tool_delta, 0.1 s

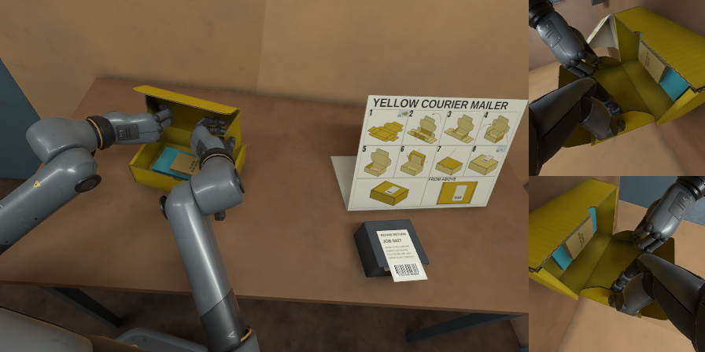R -37 495 472, 45 39 80, -87 -1 49, 2, tips 17 32 122, 24 48 124, 6 53 123, -14 63 121. L -207 498 517, 3 38 92, -100 0 3, 5, tips 16 -31 122, 23 -47 124, 6 -58 123, -14 -67 120. Base. Camera 654, 9 80 60, 99 -11 0

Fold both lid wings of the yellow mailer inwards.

R523496495498495499499t502510498i499492497m500499500r500500499 L525504494501497502495t502489497i499507497m500500499r500499500 B500500500
